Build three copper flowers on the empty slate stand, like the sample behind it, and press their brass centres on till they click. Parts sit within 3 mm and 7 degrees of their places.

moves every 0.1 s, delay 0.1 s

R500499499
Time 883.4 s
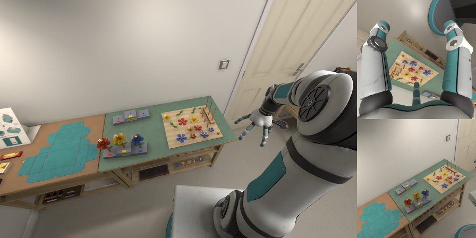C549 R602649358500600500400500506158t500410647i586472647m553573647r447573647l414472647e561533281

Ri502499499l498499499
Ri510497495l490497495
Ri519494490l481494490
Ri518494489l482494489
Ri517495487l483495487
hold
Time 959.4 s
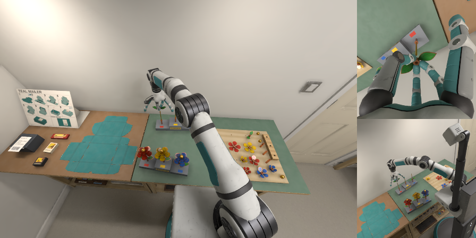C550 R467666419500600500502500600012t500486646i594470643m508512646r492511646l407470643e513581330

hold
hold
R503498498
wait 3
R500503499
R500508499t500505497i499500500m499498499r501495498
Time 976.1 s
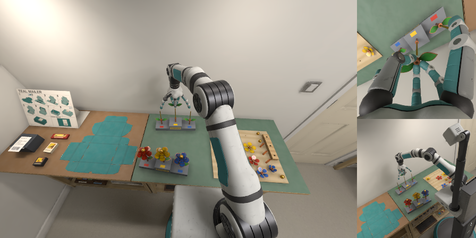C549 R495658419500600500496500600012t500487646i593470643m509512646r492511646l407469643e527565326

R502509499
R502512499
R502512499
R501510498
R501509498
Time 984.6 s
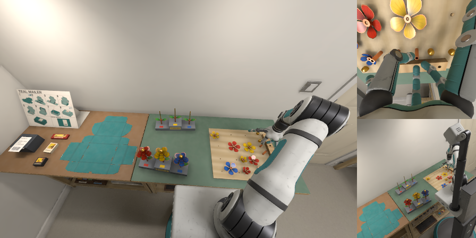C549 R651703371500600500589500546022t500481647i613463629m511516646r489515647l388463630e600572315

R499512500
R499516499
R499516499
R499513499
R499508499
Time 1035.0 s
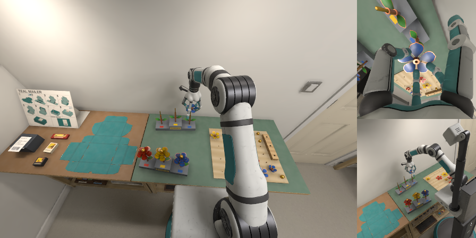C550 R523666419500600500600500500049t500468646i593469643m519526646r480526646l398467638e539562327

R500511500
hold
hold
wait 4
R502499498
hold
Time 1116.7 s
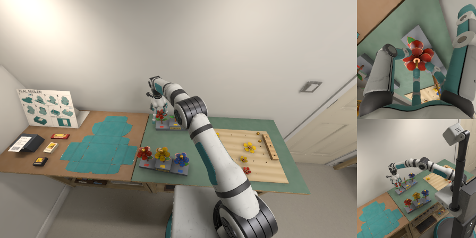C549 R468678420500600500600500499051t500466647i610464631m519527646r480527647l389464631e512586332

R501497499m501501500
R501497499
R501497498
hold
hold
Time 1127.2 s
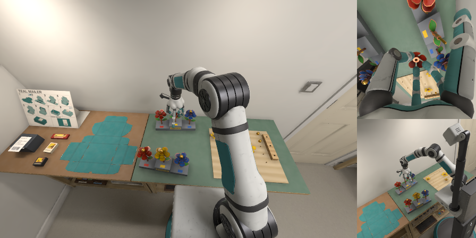C549 R492662404501600500599499514028t500479646i601467639m513518647r486518646l399467639e525558319

R457492528501507501500
R458493526501506501500
R465501522501506500500
R474513517501505500500t500503499m498497498
R485519510
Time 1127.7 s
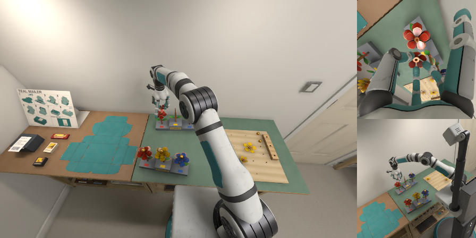C549 R470661418501600500600499501028t500479646i601467639m513518647r486518646l399467639e514578329

R494517504l501500501
R499510500
hold
Rl500500499
hold
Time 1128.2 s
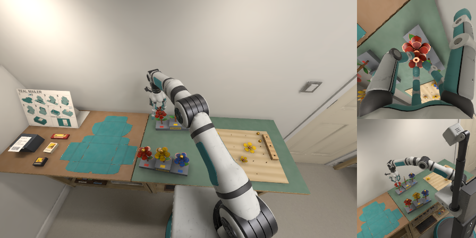C549 R467668420500600500600500500028t500479647i601467639m513518647r486518646l400467639e513582331

hold
hold
hold
R503498498
hold
hold
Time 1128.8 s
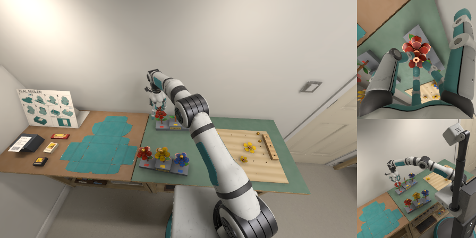C550 R467668420500600500600500500028t500479647i601467639m513518647r486518646l399467638e513582331

hold
hold
R501501499
R501503499
R501504499
R501504499
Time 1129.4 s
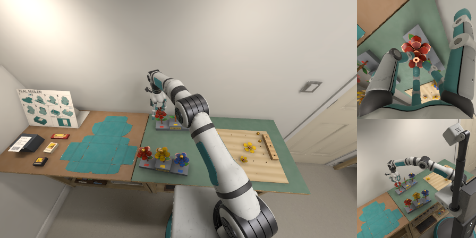C550 R467669420500600500600500500028t500479647i601467639m513518647r486518646l399467638e513583331

R501504498
R501504498
R501504499
R501505499
R501504499
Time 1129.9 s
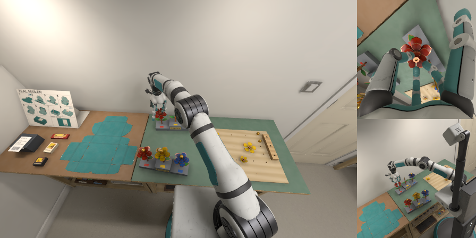C550 R467672420500600500600500500028t500479647i601467639m513518647r486518646l399467638e513584331

R501504498
R501504498
R501504498
R501502499
hold
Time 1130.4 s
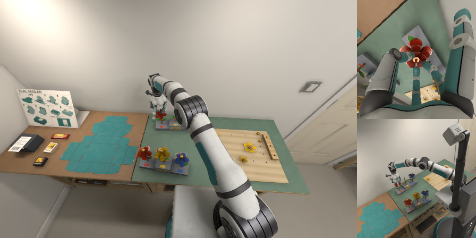C550 R467675420500600500600500500028t500479647i601467639m513518647r486518646l399467638e512585332

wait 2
Rt500501499i501500499m498498499l498500499
R501498498t500497499i506498496m501501499r499502500l495499497
R501497498t500493500i510497492m503505500r497505500l493498495
R501496499t500492501i510497492m504506500r497506501l492497494
Rl493498495
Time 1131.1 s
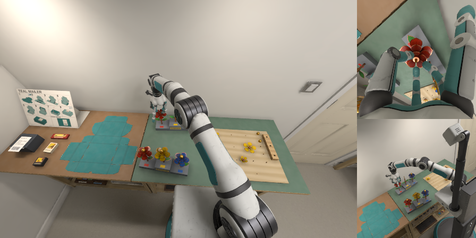C549 R467674420500600500600500500035t500474646i608465633m515520646r485521646l394466635e512585332

R501497499l495498496
R501497498t500499500
R501496498
Rl499500499
hold
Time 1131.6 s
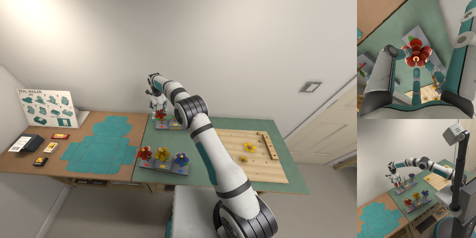C549 R467673420500600500600500500043t500471647i613463629m517524647r483524647l389464631e513584332

Rl498499498
hold
R502497499t500502500m499499500r501498500
R502490499t500505500m497496500r503495500l499500499
R504482498t500505500
R513474497500498501500t500502499m499499499r501498499
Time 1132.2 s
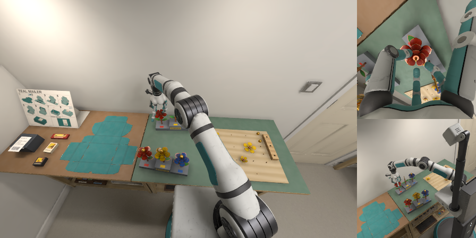C550 R468671420500600500600500500037t500474647i613463629m516522647r485521647l388463630e513582331

R525472496500496500500t500505498i498501502m498496498r503496498l501500501
R539481495500493500500t500501500i500500499m500499500r501499500l498500498
R550492493500491500500t500503499i499500501m498497499r502497499l500500499
R555499493500490500500t500502499i496501503l502501502
R556502493500490500500t500499501i501500499m500500501r499501501l498499498
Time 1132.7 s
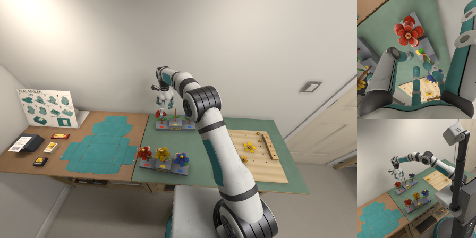C549 R486662418500600500599500512028t500478645i612464630m514518645r487517646l391465633e524567327

R556505493499489500500
R556507492500489500500i503499497
R556508493500490499500l496499496
R556508493500490499500
R556510493500490500500
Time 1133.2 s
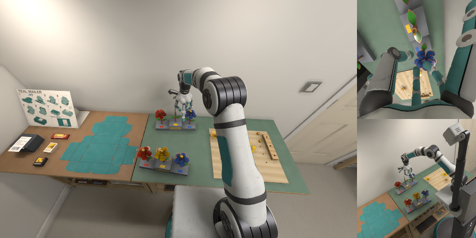C549 R519667415500600500594500533031t500476647i612464629m514519647r486519647l389464631e537559324

R556510493500490500500
R556511493500490499500
R555511493500490499500
R555512492500490500500
R555513493500489500500
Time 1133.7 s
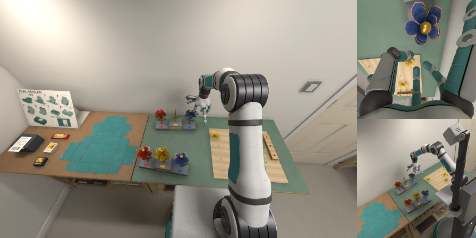C549 R545673412500600500587500549031t500476647i613464629m514519647r486519647l389464631e549558324

R555514493500490500500
R554514494500490500500
R554514493500490499500
R554514493500490499500
R555513493500490500500
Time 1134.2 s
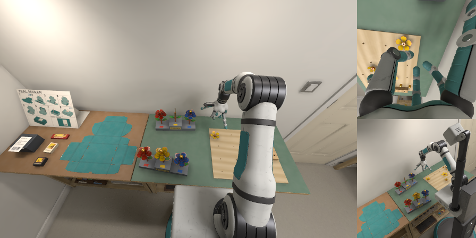C549 R574681408500600500576500565031t500476647i613464629m514519647r486519647l389464631e562561325

R555514493500490500500
R554514493501490499500
R554514493501490499500
R554514493500490500500
R554515493500490500500
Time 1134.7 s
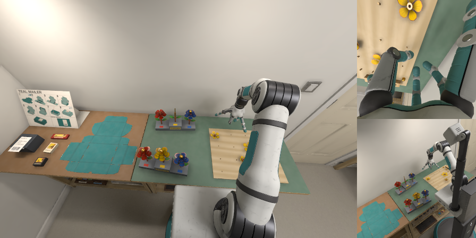C549 R604689405500600500562500578031t500476647i613464629m514519647r486519647l389464631e577569327

R554514494500490499500
R554514493500490499500
R553514493501490499500
R553514493501490500500
R553514494500490500500
